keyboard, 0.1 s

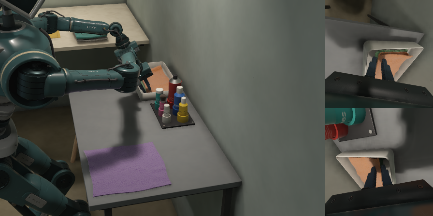R -53 910 1725, 34 88 34, -87 43 -23, 15. L -106 911 1924, 45 88 -15, 88 -42 22, 15. Base. Camera 947, 1 50 86, 100 -2 0

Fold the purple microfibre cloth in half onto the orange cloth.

R> a6 r13 s3 L> a6 r13 s3
